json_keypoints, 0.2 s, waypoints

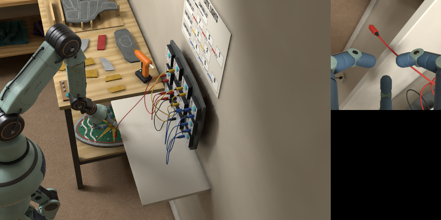R 418 148 834, 55 2 -84, 83 10 55, 33, tips 0 -24 133, 22 12 133, -21 12 133. Base. Camera 168 -1186 2425, 24 63 -74, 95 -31 5
{"arm": {"points": [352.1, 145.2, 934.0, 396.0, 145.3, 819.2, 439.9, 150.5, 848.2], "thumb": [0.0, -24.3, 132.5], "index": [21.5, 11.9, 132.7], "middle": [-20.9, 12.5, 132.5]}, "base": [0.0, 0.0, 0.000]}

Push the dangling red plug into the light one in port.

{"arm": {"points": [350.1, 148.1, 875.5, 392.6, 147.7, 760.3, 437.1, 147.4, 788.8], "thumb": [0.0, -24.0, 132.7], "index": [21.3, 11.6, 132.5], "middle": [-20.6, 12.4, 132.4]}, "base": [0.1, 0.0, 0.000]}
